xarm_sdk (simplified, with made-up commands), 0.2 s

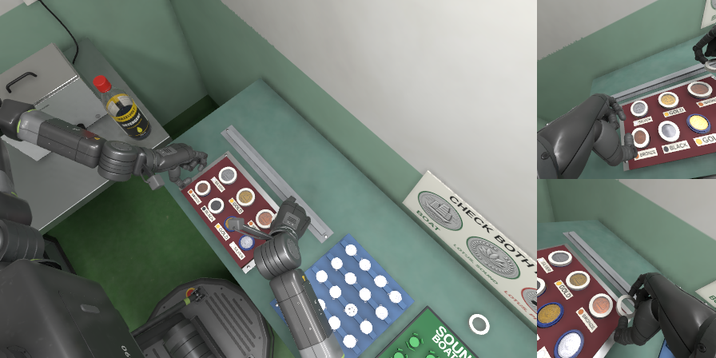R 459 18 60, -9 23 -97, 93 36 0, 24, tips 17 20 106, 16 74 108, 6 43 68, -10 41 60, -21 41 54. L 371 253 83, 4 -24 -97, -99 -17 0, 14, tips 17 -26 106, 17 -68 108, 6 -44 74, -10 -40 66, -22 -39 60. Base. Camera 337 -203 911, 19 35 -92, 76 -64 -9
right.set_servo_cartesian([459.1, 18.0, 60.0, 179.9, -14.4, 111.3])
right.set_gripper_position(210)
right.move_thumb(16.6, 19.8, 106.4)
right.move_index(16.4, 73.5, 107.7)
right.move_middle(6.1, 43.4, 67.9)
right.move_ring(-9.6, 41.5, 59.7)
right.move_little(-21.2, 40.8, 54.4)
left.set_servo_cartesian([371.2, 252.9, 82.7, -179.9, -14.2, -80.5])
left.set_gripper_position(127)
left.move_thumb(16.9, -26.3, 106.5)
left.move_index(17.2, -67.9, 108.1)
left.move_middle(6.1, -43.5, 74.0)
left.move_ring(-9.9, -40.0, 66.2)
left.move_little(-21.6, -39.1, 59.9)
base.move(0.0, 0.0, 0.0)

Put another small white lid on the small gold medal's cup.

right.set_servo_cartesian([416.9, 60.6, 56.6, 180.2, -14.3, 117.0])
right.set_gripper_position(183)
right.move_thumb(16.6, 20.6, 106.1)
right.move_index(16.6, 71.0, 107.0)
right.move_middle(6.1, 43.4, 67.8)
right.move_ring(-10.1, 41.4, 60.1)
right.move_little(-20.9, 40.8, 54.5)
left.set_servo_cartesian([371.3, 252.7, 82.7, -179.8, -14.2, -80.5])
left.set_gripper_position(132)
left.move_thumb(16.9, -26.2, 106.5)
left.move_index(17.2, -67.7, 108.1)
left.move_middle(6.1, -43.6, 74.2)
left.move_ring(-9.9, -40.0, 65.4)
left.move_little(-21.4, -39.1, 60.0)
